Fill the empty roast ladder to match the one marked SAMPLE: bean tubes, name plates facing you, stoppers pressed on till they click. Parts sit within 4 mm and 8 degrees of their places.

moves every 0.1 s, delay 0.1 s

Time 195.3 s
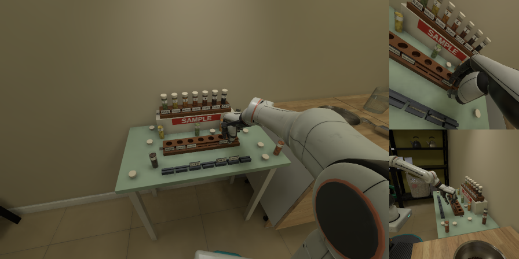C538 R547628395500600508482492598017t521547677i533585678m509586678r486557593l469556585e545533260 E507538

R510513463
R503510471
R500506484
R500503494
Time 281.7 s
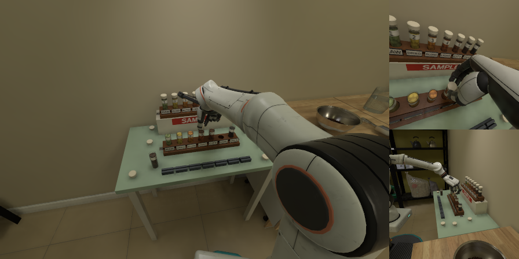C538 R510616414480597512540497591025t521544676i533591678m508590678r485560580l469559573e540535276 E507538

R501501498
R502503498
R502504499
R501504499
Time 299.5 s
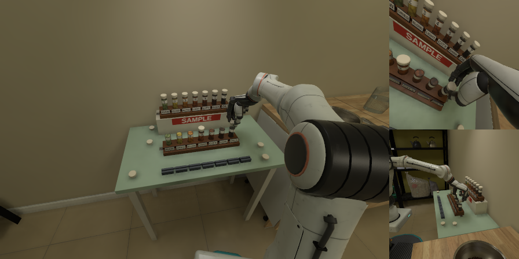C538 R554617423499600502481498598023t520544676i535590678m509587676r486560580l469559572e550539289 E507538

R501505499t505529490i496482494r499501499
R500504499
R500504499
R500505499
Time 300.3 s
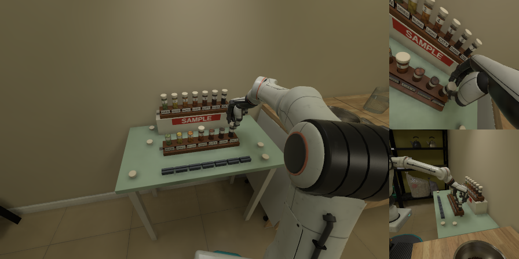C538 R554620423499600503481497598023t521543676i534590678m508586675r485561580l469559572e550539290 E507538

R501514498
R501516498t503529490i497484495m500490497
R500517498
R500515499
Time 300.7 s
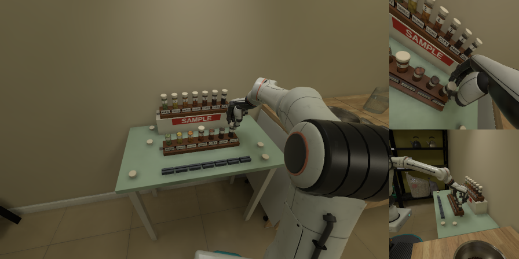C538 R555621423499600503481497598023t522543676i534590678m508587676r485561580l469559572e550539290 E507538

R500515499
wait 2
R500507499t501517496i498491498m500493498
R500501499t500502500i500499500m500499500
R500500499t500499500i500501500m500501500
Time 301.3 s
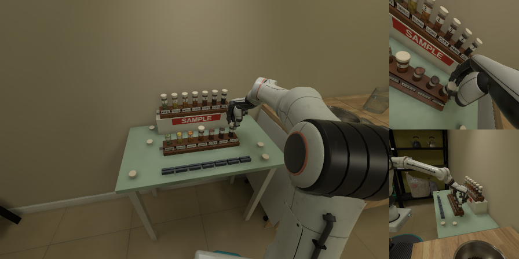C538 R554620423499600502481498598024t522543676i534590678m508587677r485561580l469559572e550539290 E507538

Rt500499500i500501500
R500500498t500499499i500502499m500502499
R500496499t500498500i500502500m500503500
R501485499t500493500i499507500m500509501r500499502l500499502
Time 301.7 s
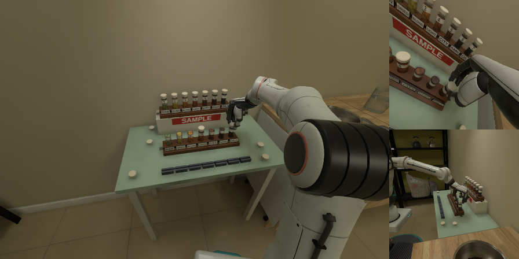C538 R554620422499600502481498598030t522540676i535593678m508590676r485561580l469559572e550539289 E507538

R503475499t500493500i499507500m501509501r500500505l501497508
R510474498t499495500i499505500m501507501r500498505l501498505
R519482496i500501500r500497509l502496505
R530498493r500497507l501498504
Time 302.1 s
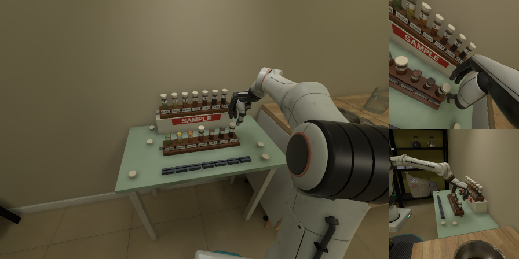C538 R559611422500600502481498598044t521534676i534600678m509599677r486559586l469556578e551539288 E507538

R536513490t500500501r500500505l501498504
R538524487499500500500r500500503
R537530485r500500503l501500502
R535533485
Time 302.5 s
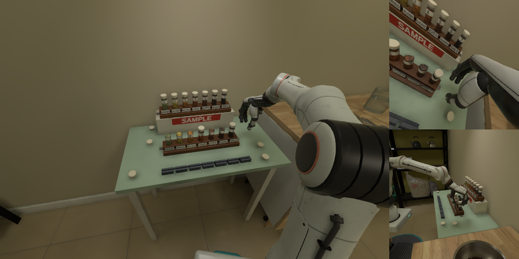C538 R575620417499600501481499598044t521534677i534599678m509599677r486558592l470554582e555539288 E507538

R533534484l500501502
R532532484499500499500
R531529485
R525524488
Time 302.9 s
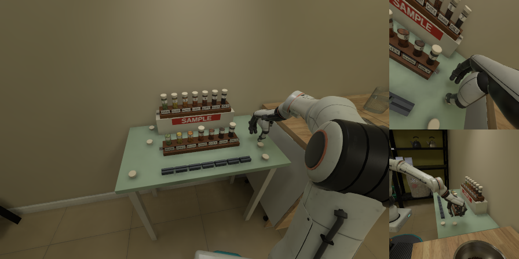C538 R589635411500600500481500598044t521534677i534599678m509599677r486558594l470555584e559540290 E507538

R518518491
R509509495
hold
hold
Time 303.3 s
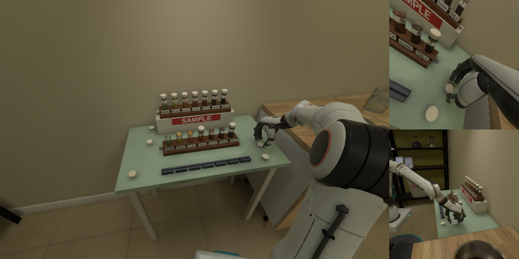C538 R594640409500600500481500598044t521534677i534599678m509599677r486558594l470555584e561541291 E507538

hold
R500499499
R500504499t500506500i500495500m500496501
R500512499
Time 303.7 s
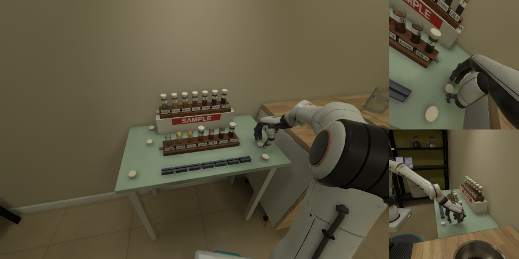C538 R594641409500600500481500598042t521535677i534598678m509598678r486558594l470555584e561541291 E507538

R500514499t500506500i500495500m500495500
R500509499t500505500i500495500m500494500
R500503498t500505500i500495500m500494500
Rt500505500i500495500m500495500
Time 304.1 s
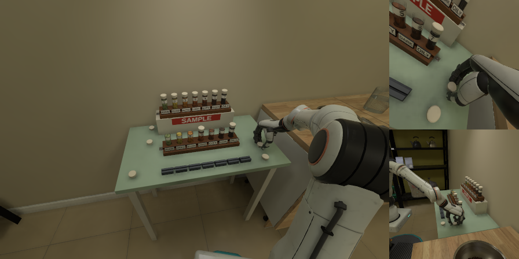C538 R594645409500600500481500598029t521541677i534592678m509591678r486558594l470555584e562542292 E507538

R500500499t500505498i499497499m500497498
Rt501518494i498492497m500492496r500500497l501501497
Rt503529490i498487496m499487494r500500496l501501496
Rt503532489i498485495m499486494r500500496
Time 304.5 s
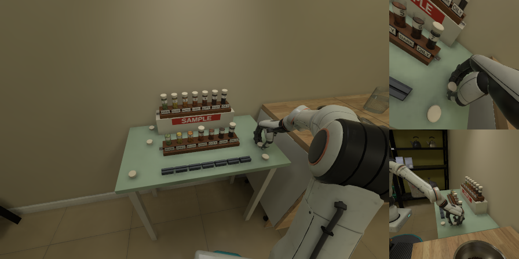C538 R594645409500600500481500598026t521543676i533591678m509590677r486558591l470556582e562542292 E507538

R499493499r500500496l501501496
R498483500i497484495m500486494r500500496
R492472501r500501496l501501497
R483464502r500501496l500501497
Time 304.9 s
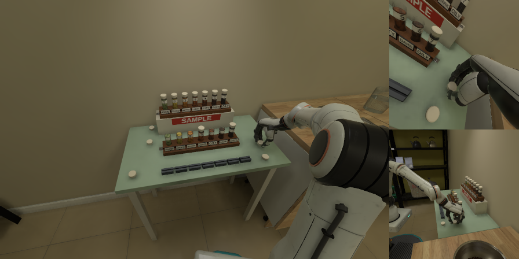C538 R593639409500600500481500598025t521544676i533590678m509590677r486558587l470557578e561541290 E507538

R475460505
R470461507i498484495r500501496l500501497
R465465508500500501500
R462467509501500501500r499501496l500501497
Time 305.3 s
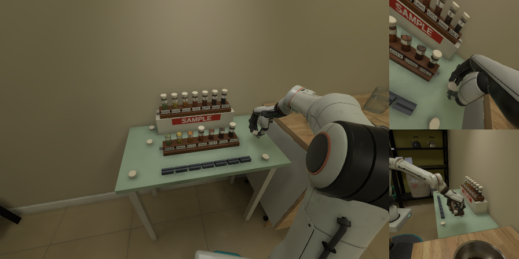C538 R580622412500600501481499598025t521544676i534590678m509590677r486559582l470558574e555538285 E507538

R459471509
R457475510
R455481510r500502499
R452487509
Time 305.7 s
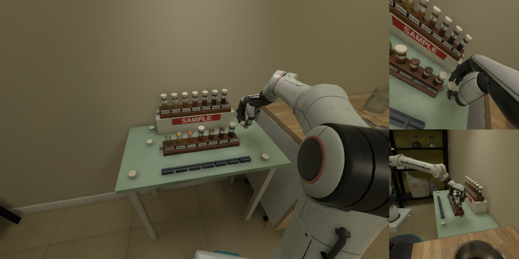C538 R561611417500600501481499598025t521544676i534590678m509590677r486560580l469559572e550537284 E507538

R453495507501500500500
R455503506
R465512504
R479516501
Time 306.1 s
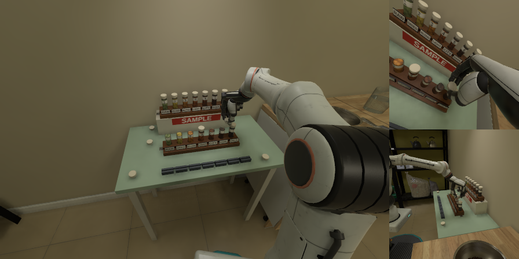C538 R542613420501600501481499598025t521544676i534590678m509590677r486561580l469559572e546537285 E507538

R491514499
hold
hold
hold
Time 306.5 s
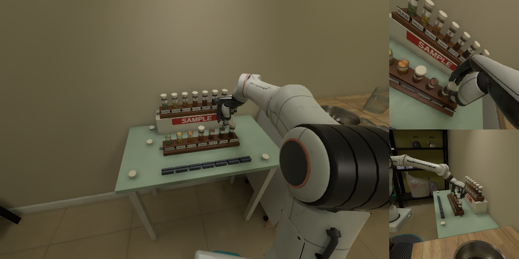C538 R539616420500600502481498598025t521544676i534590678m509590677r486561580l469559572e546537285 E507538

hold
R500500499
R501502498
R501503498
R501504499
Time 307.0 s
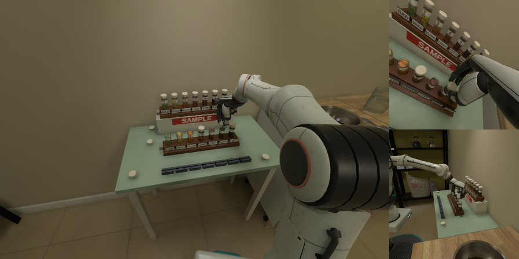C538 R540617419500600502481498598025t521544676i534590678m509590677r486561580l469559572e546537285 E507538

R501504499500500501500
R501505499
R501504499
R500505498
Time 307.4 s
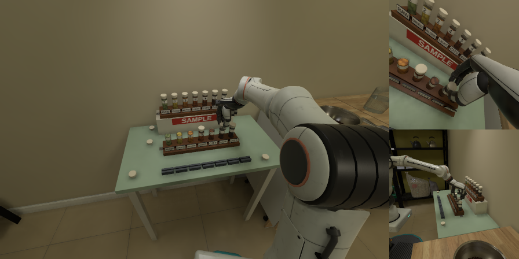C538 R540620420499600502481498598025t521544676i534590678m509590677r486561580l469559572e546537286 E507538

R500505498
R500506498
R500508499
R500510499t505530490m499486495
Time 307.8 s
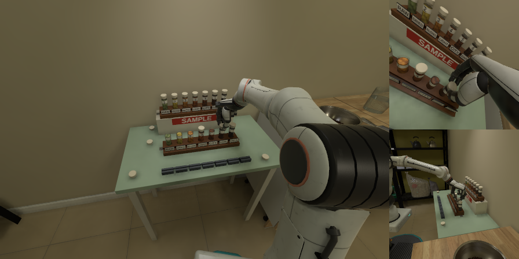C538 R540621420499600502481497598024t521544676i534590678m509590677r486561580l469559572e546537286 E507538

R500512498
R500515498t503530490
R500515499
hold
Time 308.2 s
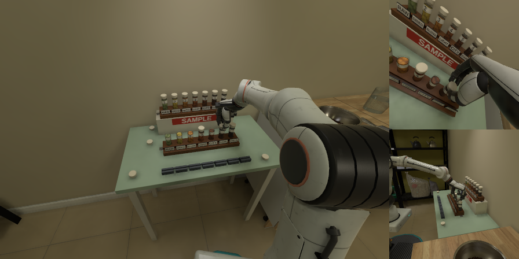C538 R540621420499600503481497598024t521544676i534590678m508589677r486561580l469559572e546537286 E507538

R500515499499500500500
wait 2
R500507499t502516496i499492498m500493498
R500501499t500499500i500499500m500499500
R500500499i500501500m500501500
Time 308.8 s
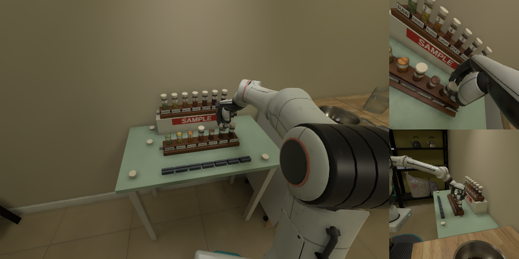C538 R540621420499600503481497598025t521544676i534590678m508590677r486561580l469559572e546537286 E507538

R500500499t500499500i500502500m500502500
R500499499t500499500i500502500m500502500
R500496499t500498500i500503500m500503500
R501484498t500493500i499507500m500508500r500499502l501498504
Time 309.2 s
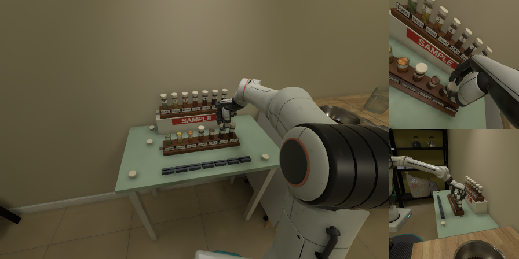C538 R540620420499600502481498598030t521541676i535593678m508592678r486561580l469559572e546537285 E507538

R504472497r500497509l500498505
R513470493r500499507l501498508
R524477488i500501500r500499504l501499506
R536490482m501500500r500500503l500500504
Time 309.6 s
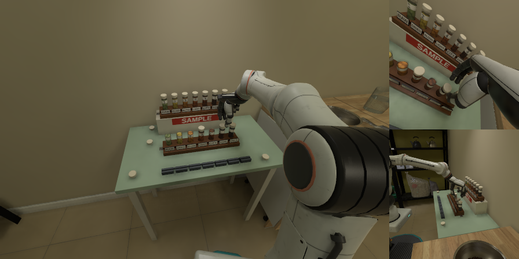C538 R543610418499600502481498598043t521535676i534599678m508599678r486559587l469557579e547536281 E507538

R543505477499500500500l500500502
R544517475r500500503l500500503
R543522474r500500503
R541525474r500500503
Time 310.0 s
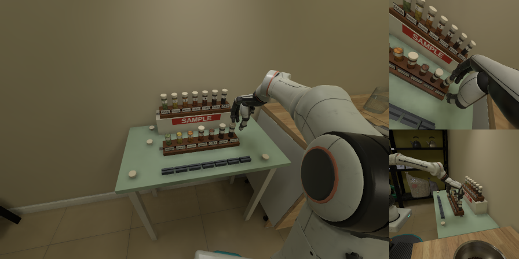C538 R562614408499600502481498598044t521534676i534599678m509599678r486558590l469556583e549535276 E507538

R539528475499500499500l501499501
R537530475498500499500r500499502l501499501
R536530474
R535530474
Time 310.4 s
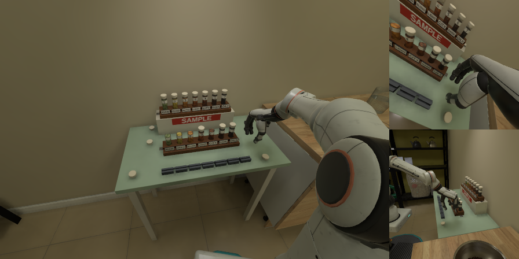C538 R579626397499600501481499598044t521534676i534599678m509599678r486558593l470555585e552535274 E507538

R532529475499500499500
R525524479
R517518484
R509510491
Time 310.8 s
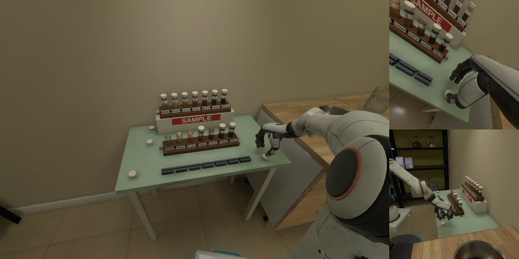C538 R592638388499600501481499598044t521534676i534599678m509599678r486557593l470555585e555535274 E507538

hold
hold
hold
hold
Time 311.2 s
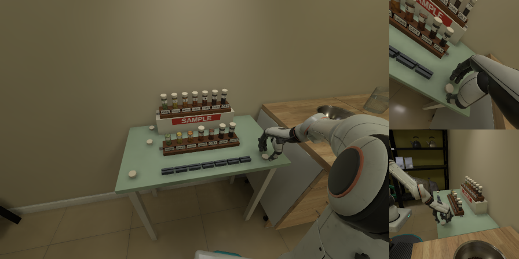C538 R593640386500600500481500598044t521534676i534599678m509599678r486557593l470555585e555535274 E507538

R500507499t501502500i500498500m500498500
R500515499t501504500i500496500m500496500
R500514499i500496500m500496500
R500506499t500503500i500496500m500496500
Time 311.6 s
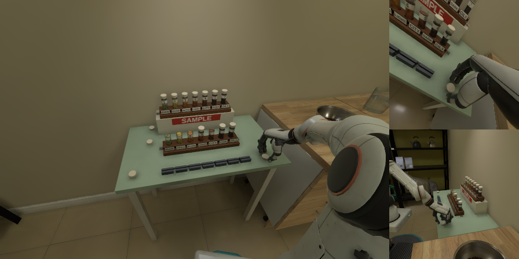C538 R593644386500600500481500598038t521537676i534597678m509597678r486557593l470555585e556535276 E507538

R500502499t500503500i500496500m500496500
Ri500496500m500496500
Rt500503500i500495500m500496500
Rt500503500i500495500m500496500
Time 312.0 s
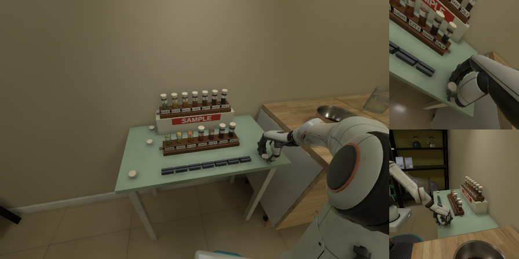C538 R593645386500600500481500598031t522540676i534592678m509592678r486557593l470555585e556536276 E507538

Rt500499500i500501500m500495500
R499498499t500501500i500499500m499500500
R497490501t501512497i499494498m499496498r500500498l500500498
R493480504t502523494i498488497m499492496r500500496l501500496
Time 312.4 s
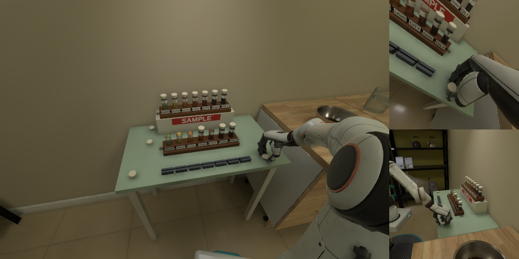C538 R593645386500600500481500598030t521539677i534591678m509590678r486557593l470555585e555535275 E507538

R482474509t502520495i498490497m500492497r500500496
R470473514t502521494i498489497m500491496r500500496l501501496
R461474517t502524493i498487496m500489496r500500496l501501496
R458474518t503527491i498486495m500488495r500500496
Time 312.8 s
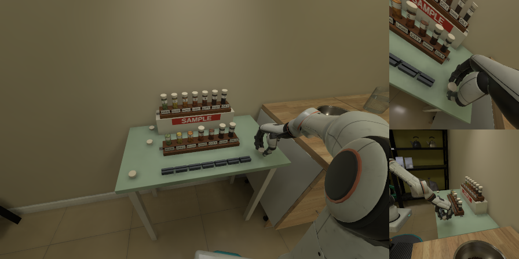C538 R583634391500600500481500598026t521542676i534590678m509589677r486557588l470556580e551534272 E507538

R457475517501500500500t503530490i498484495m499486495r500501496l500501497
R455476516r499501496l500501497
R455476515t503529490m499486494r499501496l500501497
R455477515r499501496l500501497
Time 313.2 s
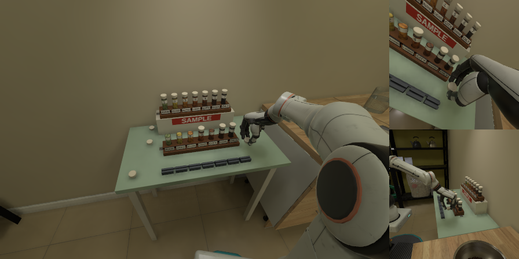C538 R564623399501600500481500598025t521543676i534589678m508589677r486558583l470557576e548534270 E507538

R455478516
R456479517502499501500r500502498l500501498
R455482519
R455485520501500501500
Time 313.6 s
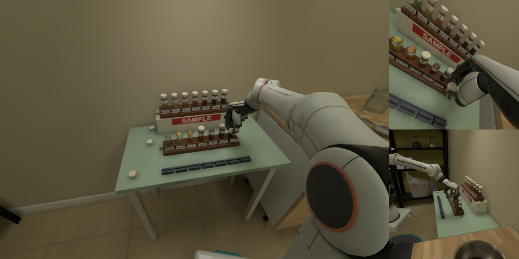C538 R544614406500600501481499598025t521543676i534589678m508589677r486559580l469559573e545534273 E507538

R459493521r499502499l500501499
R464501521
R476511515
R489516507
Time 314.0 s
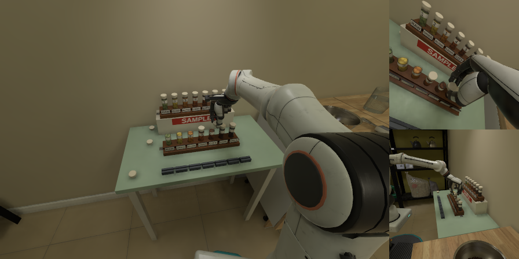C538 R526612416500600501481499598025t521543676i534589678m508589677r485561579l468560572e543536282 E507538

R498510501
R501503499
hold
R501499499
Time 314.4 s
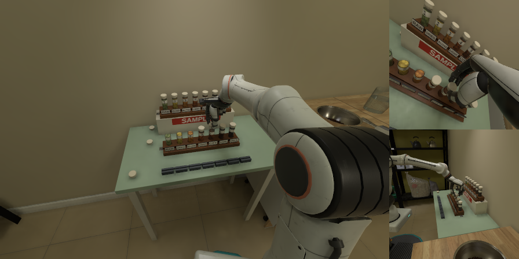C538 R525617417500600501481499598025t521543676i534589678m508589677r485561579l468560572e543536282 E507538

hold
R501500499
R501502498
R501504499
R501504499500500501500
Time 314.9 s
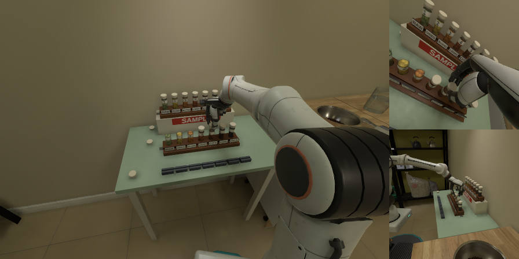C538 R525617417500600502481498598025t521543676i534589678m508589677r485561579l468560572e543536283 E507538

R501505499
R501505499500500501500
R501505499
R501504499
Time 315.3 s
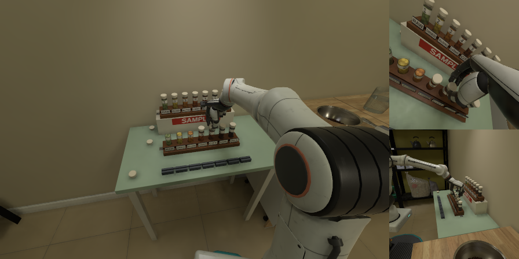C538 R525620417498600501481498598025t521543676i534589678m508589677r485561579l468560572e543537283 E507538

R501505498
R501507498
R501509499
R500511499
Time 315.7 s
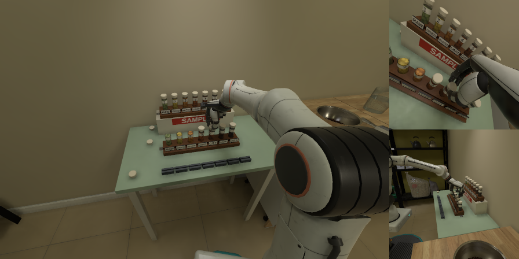C538 R525620417498600502481497598024t521543676i534589678m508589677r485561579l468560572e543537283 E507538

R500513498
R501515498
hold
hold
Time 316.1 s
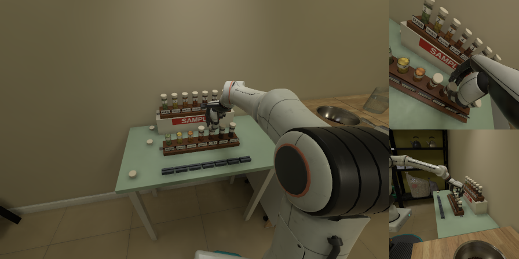C538 R525621417498600503481497598024t521543676i534589678m508588677r485561579l468560572e543537284 E507538

R501507499t502522494i498489497m500490497
R501500499t501508498i499496499m500497499
R500499499t500499500i500501500m500500499
Rt500499500i500501500m500501500
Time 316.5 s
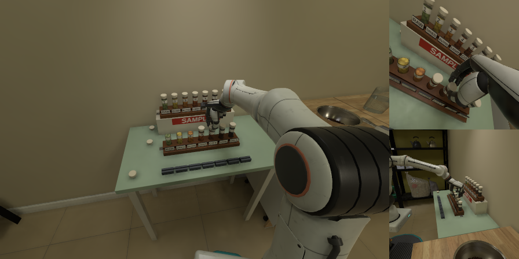C538 R525620417498600502481498598027t521541676i535590678m508590677r485561579l468560572e543537283 E507538

R501499499t500499500i500502500m500501500
R501496499t500498500i500502500m500502500
R500485499t500495500i500507500m500506500r500499502l500499502
R497473498t500492500i499508500m500509500l502496504
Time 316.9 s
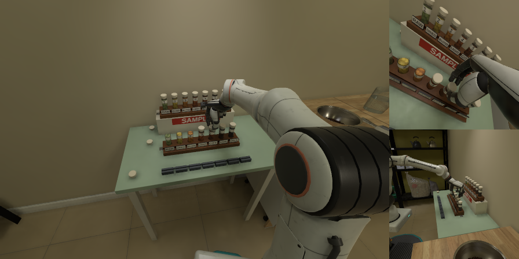C538 R525618417498600501481498598033t521539676i535593678m508592677r485561580l468560572e543536283 E507538

R487470493t500495500i499506500m501507500r500497508l501498506
R475475487m501503501r500498505l501498508
R464486481r500498509l501499507
R457494477t500500501r500499507l501499506
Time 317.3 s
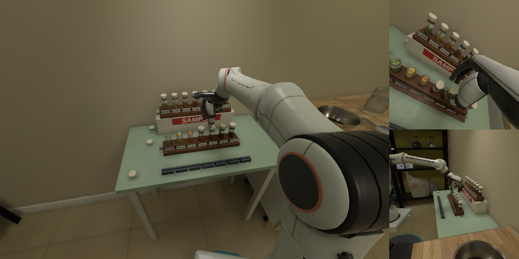C538 R515608412498600502481498598044t521533676i534599678m509599678r486558587l469556581e542535277 E507538

R454502475r500499506
R456507474l501500502
R457511473499500500500
R458513473r500500501
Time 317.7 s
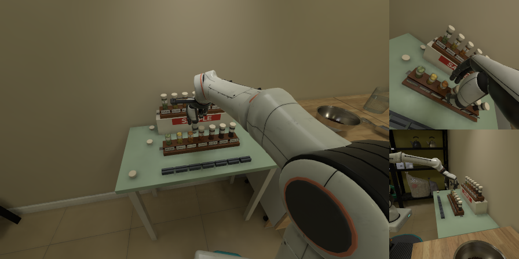C538 R495611401499600502482498598044t521533677i534599678m509599678r486557593l470556584e540534271 E507538

R458515472499499500500
R459516472
R459517472
R460518472
